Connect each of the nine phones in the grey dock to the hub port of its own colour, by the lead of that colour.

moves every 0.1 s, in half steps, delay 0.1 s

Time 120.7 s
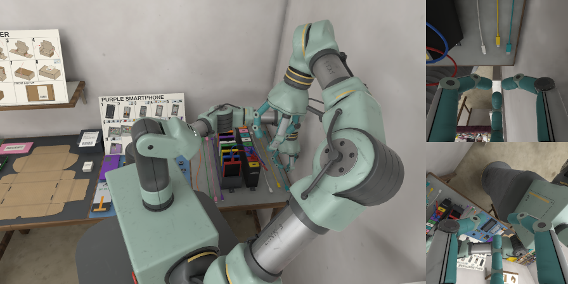C540 R538609380477597489410474464044t500470647i526515646m474515647e551568318 L581716455503597476580512558018t500517633i515491633m485491633e509657464

L496596497
L496554497
hold
hold
hold
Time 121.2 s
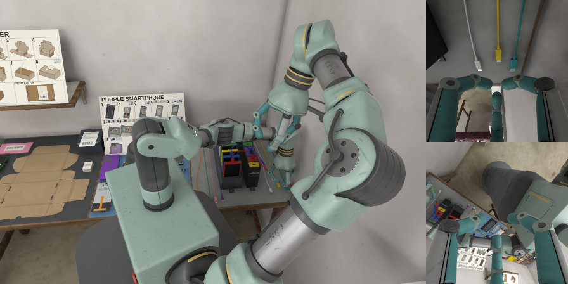C540 R538609380477597489410474464044t500470647i526515646m474515647e551568318 L581735455503597476580512558018t500517633i515491633m485491633e509668460

hold
L502512484
L504528469500498500500
L508550451500496500500
L511562442
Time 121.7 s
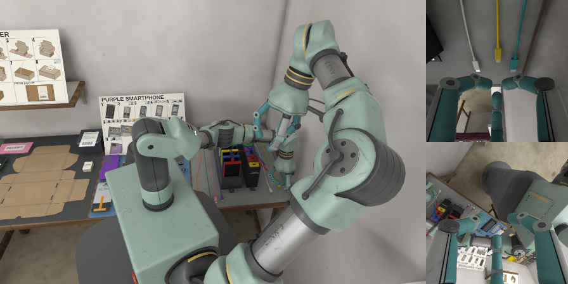C540 R538609380477597489410474464044t500470647i526515646m474515647e551568318 L581738453503597476580512559018t500517633i515491633m485491633e510670459

L510562448500496500500
L505552463
L501534480
L499516492
L496504502
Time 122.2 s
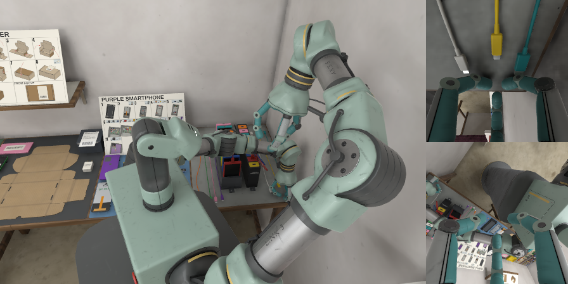C540 R538609380477597490410474464044t500470647i526515646m474515647e551568318 L583749445503597476579512560018t500517632i515491633m485491633e512676453

L494498513
L493498523
L492498531
L492498535
L491498537
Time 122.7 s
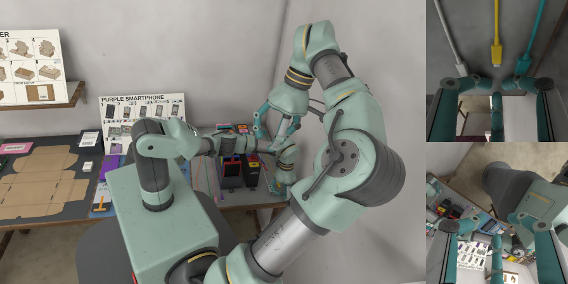C540 R538609380477597490410474464044t500470647i526515646m474515647e551568318 L583749449504597476579512560018t500517632i515491633m485491633e512676453

L491500537
L489500540t500502501
L489500538
L489500538
L491502527
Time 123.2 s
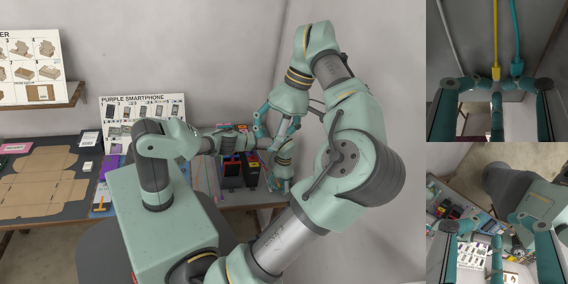C540 R538609380477597490410474464044t500470647i526515646m474515647e551568318 L582749456504597476579512560018t500516632i515491633m485491633e513675454

L492504517t500503502
L493506507
hold
hold
hold
L494502503t500504503
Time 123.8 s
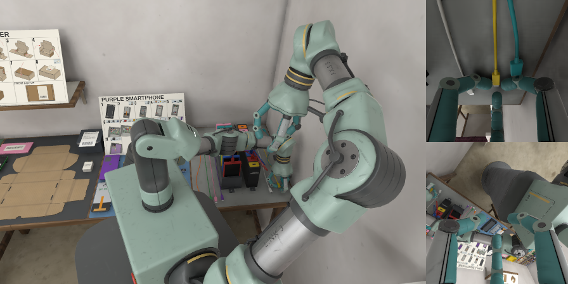C540 R538609380477597490410474464044t500470647i526515646m474515647e551568318 L582749459504597476579511560018t500516632i515491633m485491633e514674453

L494498501t500498502i496502500m504502500
Lt500496501i496503500m504503500
L492498501t500496500i495503500m505503500
L492498499t500499499i498501499m501501499
Lt500497497i496504496m503502497
hold
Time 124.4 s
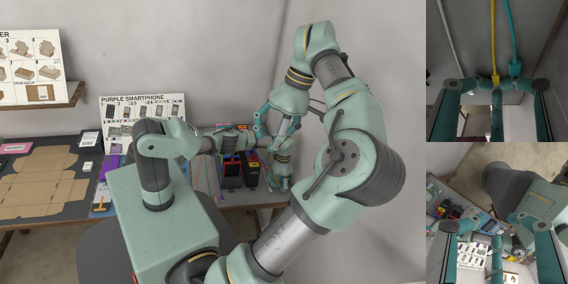C540 R538609380477597489410474464044t500470647i526515646m474515647e551568318 L582749459504597476579511560011t500514633i512492634m489494632e513674453

Lt500496498i495505496m504502498
Lm502501499
hold
hold
L496494497
